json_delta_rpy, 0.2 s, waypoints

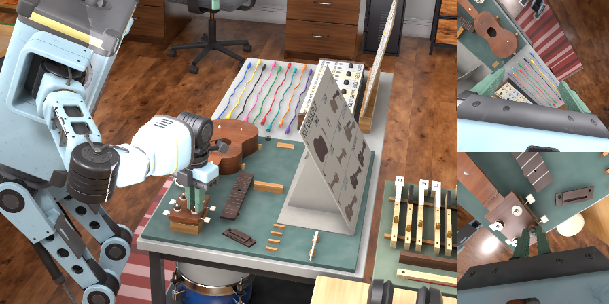R 369 -302 885, 0 0 -100, 81 -58 0, 15. L 365 282 1210, 0 0 -100, -42 91 0, 110. Base. Camera 494 -1782 1878, -3 87 -49, 100 4 1

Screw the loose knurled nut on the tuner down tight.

{"right": {"position": {"x": 0.0, "y": -0.1, "z": -3.0}, "rotation": {"roll": 0.3, "pitch": 0.4, "yaw": -28.0}, "grip": 0.00}, "left": {"position": {"x": 0.4, "y": -0.1, "z": -0.1}}, "base": {"forward": -0.1, "left": 0.2, "turn_left": 0.0}}
